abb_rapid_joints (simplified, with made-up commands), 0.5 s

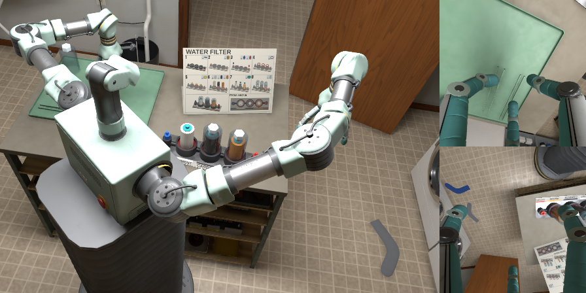R joints 117 31 -108 59 -111 122 74, 599 -283 435, 0 0 -100, 0 100 0, 142, tips 0 -82 147, 71 41 147, -71 41 147. L joints 119 93 -121 106 -125 106 -108, 336 545 218, 0 -1 -100, 3 -100 1, 51, tips 0 33 147, 29 -17 146, -29 -16 147. Torso joints 492. Base. Camera -267 -609 1321, 48 41 -78, 73 -68 9
T_ROB_R: MoveAbsJ [117.3,31.0,-108.1,59.1,-110.7,122.4,73.9], v10, fine, tool0;
T_ROB_R: g_MoveTo 142.1;
T_ROB_R: Set_thumb [0.0,-81.8,146.7];
T_ROB_R: Set_index [70.7,40.8,146.7];
T_ROB_R: Set_middle [-70.7,40.8,146.7];
T_ROB_L: MoveAbsJ [118.7,92.9,-121.2,106.2,-125.0,106.1,-108.4], v10, fine, tool0;
T_ROB_L: g_MoveTo 50.7;
T_ROB_L: Set_thumb [0.0,33.2,146.9];
T_ROB_L: Set_index [28.6,-17.2,146.2];
T_ROB_L: Set_middle [-29.4,-16.3,146.7];
Set_torso [492.1];
Set_base [0.0,0.0,0.0];

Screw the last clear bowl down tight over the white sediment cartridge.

T_ROB_R: MoveAbsJ [117.2,30.9,-108.2,58.9,-110.7,122.3,73.8], v10, fine, tool0;
T_ROB_L: MoveAbsJ [116.9,96.5,-117.4,97.2,-127.9,109.0,-112.7], v150, fine, tool0;
T_ROB_L: g_MoveTo 51.2;
T_ROB_L: Set_index [29.0,-17.6,146.1];
T_ROB_L: Set_middle [-29.9,-15.7,146.6];
Set_base [0.1,0.0,0.0];
